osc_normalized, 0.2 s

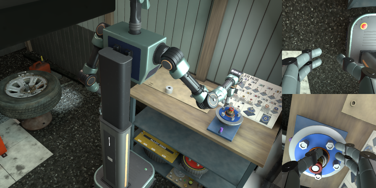R 478 -493 1015, 0 0 -100, 92 40 0, 24, tips 0 -21 145, 12 20 147, -12 20 147. L 104 330 659, -2 12 -99, -8 -99 -12, 30, tips 0 24 145, 12 -23 147, -12 -23 147. Base. Camera -889 -731 2028, 64 45 -62, 61 -79 6

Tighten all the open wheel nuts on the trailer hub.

[0.010, -0.002, -0.046, -0.010, -0.004, 0.336, 0.60, 0.000, 0.000, 0.000, 0.000, 0.000, 0.000, 0.000, 0.000, 0.000, 0.000, 0.000, 0.000, 0.000, 0.000, 0.000, 0.53, 0.000, 0.000, 0.000, 0.000, 0.000, 0.000, 0.000, 0.000, 0.000, 0.000, 0.000, 0.000]
